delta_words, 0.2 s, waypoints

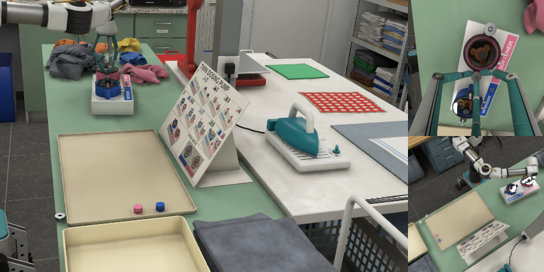R -359 625 2050, 0 100 0, 100 0 -9, 20, tips 0 -16 199, 15 8 199, -14 10 200. Base. Camera 752, 3 40 92, 100 -7 0

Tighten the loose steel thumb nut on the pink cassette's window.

R right 1 near 1 cw 34 close 15t500511497i485494494m514490494 B500500500
